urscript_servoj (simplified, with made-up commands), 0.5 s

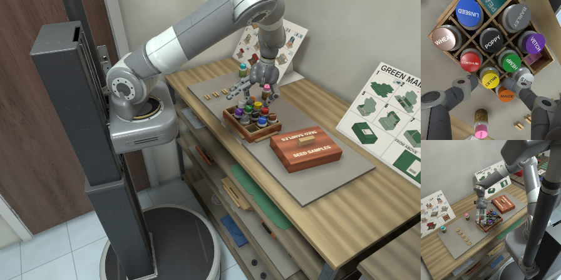R joints 30 52 59 110 -67 63 -111, 535 150 950, -8 6 -100, -84 53 10, 42, tips 0 -34 176, 30 121 160, 0 32 178, -30 121 160. Torso joints 835. Base. Camera 81 -791 1633, 19 73 -65, 96 -27 -3
servoj([0.5181, 0.9161, 1.0274, 1.9138, -1.1724, 1.0929, -1.9348])
rq_move(184)
set_thumb([0.000, -0.034, 0.176])
set_index([0.030, 0.121, 0.160])
set_middle([0.000, 0.032, 0.178])
set_ring([-0.030, 0.121, 0.160])
set_torso([0.835])
set_base([0.000, 0.000, 0.0000])

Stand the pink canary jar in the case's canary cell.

servoj([0.3761, 0.9263, 1.0109, 1.7244, -1.1145, 1.1738, -1.6393])
set_index([0.030, 0.124, 0.158])
set_ring([-0.030, 0.124, 0.158])
set_base([0.000, 0.000, 0.0003])
